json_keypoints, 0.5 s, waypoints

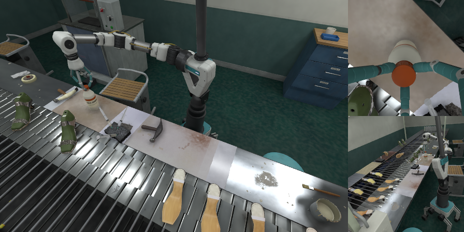R 637 -452 948, 1 0 -100, -56 83 0, 31, tips 0 -25 199, 18 8 198, -19 9 198. Base. Camera 831 569 1631, -48 -48 -73, -73 69 2
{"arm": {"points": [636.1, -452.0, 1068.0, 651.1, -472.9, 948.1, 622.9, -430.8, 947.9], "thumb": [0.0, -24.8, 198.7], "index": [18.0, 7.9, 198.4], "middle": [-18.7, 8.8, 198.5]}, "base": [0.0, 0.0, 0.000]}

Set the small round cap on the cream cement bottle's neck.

{"arm": {"points": [639.4, -453.2, 1061.1, 629.6, -467.8, 941.1, 650.8, -439.0, 941.2], "thumb": [0.0, -3.4, 192.5], "index": [-0.9, -8.9, 189.8], "middle": [1.2, -8.6, 189.8]}, "base": [0.0, 0.0, -0.001]}
